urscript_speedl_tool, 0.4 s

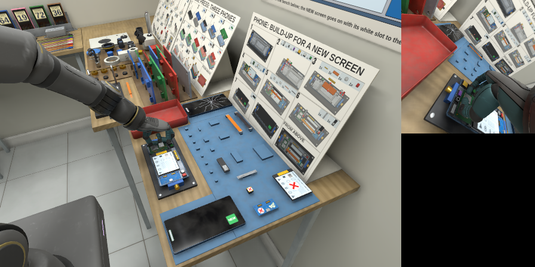R -139 486 504, -1 100 -2, 97 1 23, 4, tips 15 27 91, 15 51 92, 6 37 56. Base. Camera 508, -3 66 75, 100 5 0

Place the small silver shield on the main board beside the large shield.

speedl(in_tool([-0.001, 0.001, 0.001, 0.00, 0.00, 0.00]), a=5)
rq_move(228)
set_thumb([0.000, -0.010, 0.000])
set_index([-0.001, 0.014, 0.003])
set_middle([0.000, 0.000, 0.000])
set_base([0.000, 0.000, 0.000])
